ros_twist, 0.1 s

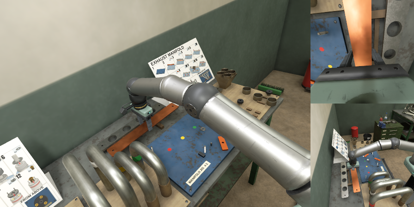R 753 -11 54, 0 0 -100, 100 2 0, 58. Base. Camera 137 336 675, 67 -47 -58, -66 -74 -16

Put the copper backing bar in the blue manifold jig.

twist: {linear: {x: -0.114, y: -0.138, z: 0.056}, angular: {x: 0.00, y: 0.00, z: 0.00}}
gripper: {position: 0.048}
cmd_vel: {linear: {x: 0.000, y: 0.000}, angular: {z: 0.00}}
